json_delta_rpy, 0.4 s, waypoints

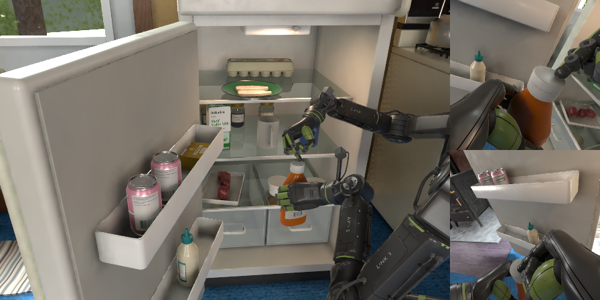R 459 42 763, -53 56 -64, 73 68 -1, 0, tips 21 44 80, 17 48 125, 6 43 74, -10 41 66, -23 39 60. L 461 56 651, 61 -54 -58, -67 -74 -2, 70, tips 14 2 125, 20 -81 125, 3 -84 125, -13 -83 122, -27 -80 109. Camera 12 910 1237, 58 -69 -43, -77 -64 0

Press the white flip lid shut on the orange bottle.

{"right": {"position": {"x": -0.1, "y": 0.7, "z": 20.1}, "thumb": {"thumb_x": 0.6, "thumb_y": -0.5, "thumb_z": -0.3}, "index": {"index_x": -0.5, "index_y": 1.2, "index_z": 0.5}, "middle": {"middle_x": 0.2, "middle_y": 0.0, "middle_z": 0.1}, "ring": {"ring_x": 0.1, "ring_y": -0.3, "ring_z": 0.6}, "little": {"little_x": 0.0, "little_y": 0.0, "little_z": -0.1}}, "left": {"position": {"x": -0.4, "y": 0.3, "z": 1.5}, "rotation": {"roll": 0.0, "pitch": 0.1, "yaw": 0.0}, "grip": 0.57, "thumb": {"thumb_x": 2.6, "thumb_y": -29.3, "thumb_z": 0.9}, "index": {"index_x": 0.1, "index_y": 19.6, "index_z": -3.0}, "middle": {"middle_x": 0.6, "middle_y": 10.6, "middle_z": -2.0}, "ring": {"ring_x": 0.8, "ring_y": 6.3, "ring_z": -0.6}, "little": {"little_x": 0.0, "little_y": 0.2, "little_z": 0.0}}}
